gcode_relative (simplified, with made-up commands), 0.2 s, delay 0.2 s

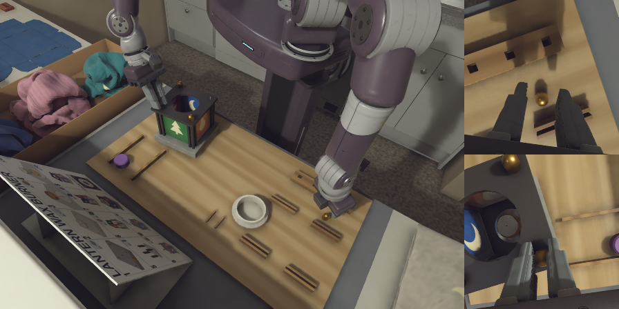R 392 -8 168, -12 32 -94, 94 35 0, 17. L 140 481 64, -34 5 -94, 17 99 -1, 34. Base. Camera 595 617 720, -39 -50 -78, -83 56 6

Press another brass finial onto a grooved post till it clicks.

T1 G91 G1 X-0.1 Y1.0 Z-4.1 A0.0 B0.0 C0.0 S7.5
T2 G91 G1 X-0.5 Y-0.1 Z0.1
